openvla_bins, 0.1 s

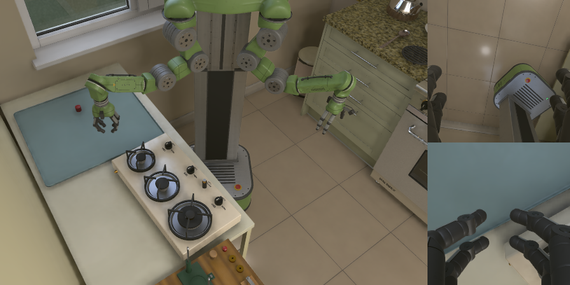R -477 -68 1752, -2 67 75, 100 -4 6, 26, tips 19 -21 147, 18 21 146, -18 21 147, -18 -20 146. L 562 -98 1871, -3 66 75, -72 51 -47, 126, tips 18 74 147, 18 -74 147, -18 -74 147, -18 74 147. Base. Camera 2235, 3 -66 -75

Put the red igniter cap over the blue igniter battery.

115 119 140 129 122 120 52 128 128 128 128 128 128 128 128 128 128 128 128 128 128 128 128 128 128 255 128 128 128 128 128 128 128 128 128 128 128 128 128 128 128
